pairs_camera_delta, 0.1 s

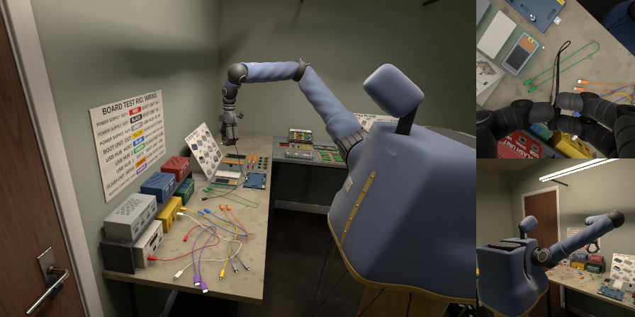R -55 -75 1280, -6 92 38, 46 36 -81, 2, tips 0 -14 158, 15 10 159, -15 12 160. Base. Camera 739, 5 -92 -38

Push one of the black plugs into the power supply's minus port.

position x=+3 y=-48 z=-20 rotation rx=+0.2 ry=+0.2 rz=-0.3 grip=-2 thumb thumb_x=+0 thumb_y=+16 thumb_z=-10 index index_x=+0 index_y=-12 index_z=-7 middle middle_x=+0 middle_y=-14 middle_z=-7 | base forward=+0 left=+0 turn_left=+0.0
